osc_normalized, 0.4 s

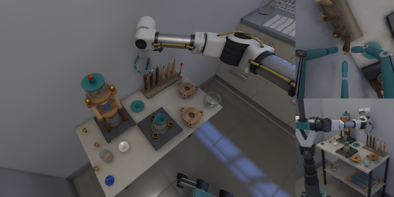R 684 -519 206, 11 -6 -99, 1 100 -6, 36, tips 0 -25 199, 21 12 199, -21 12 199. Base. Camera 395 33 835, 26 -50 -83, -92 -40 -4

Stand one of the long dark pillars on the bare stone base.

[-0.002, -0.001, -0.247, 0.000, 0.000, 0.000, 0.71, 0.000, 0.051, 0.000, -0.046, -0.026, -0.001, 0.045, -0.027, -0.001, 0.000, 0.000, 0.000]
